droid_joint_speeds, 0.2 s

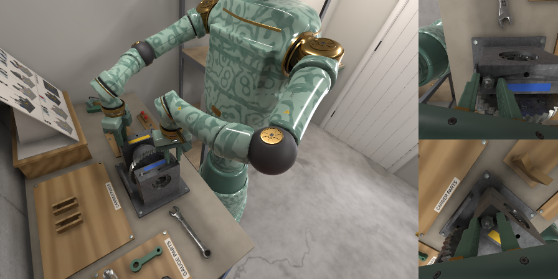R joints 64 17 -69 78 99 -115 -50, 500 -85 981, 0 1 -100, -61 -80 -1, 27. L joints 77 28 -96 107 103 -97 7, 385 85 983, -1 0 -100, 97 -24 -1, 27. Torso joints 444. Base. Camera 588 489 1501, -48 -55 -68, -81 57 11

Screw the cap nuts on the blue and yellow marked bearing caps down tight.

[-0.13, -0.06, 0.23, -0.02, -0.07, -0.21, -2.20, 0.76, 0.13, -0.01, -0.17, 0.00, -0.01, 0.18, 2.17, 0.76, 0.000, 0.000, 0.000, 0.00]
